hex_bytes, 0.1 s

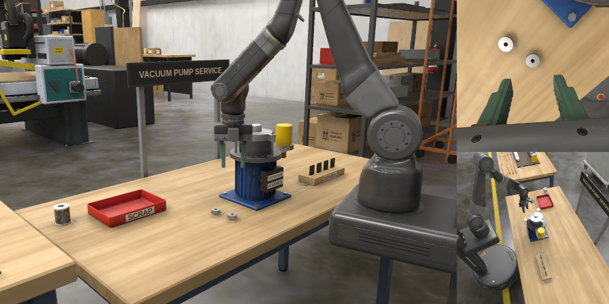R 14 343 1195, 0 100 0, 100 0 1, 46. Base. Camera 514, 0 25 97, 100 0 0

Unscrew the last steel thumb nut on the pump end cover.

84E7F97527FF7FF9FF952800800800
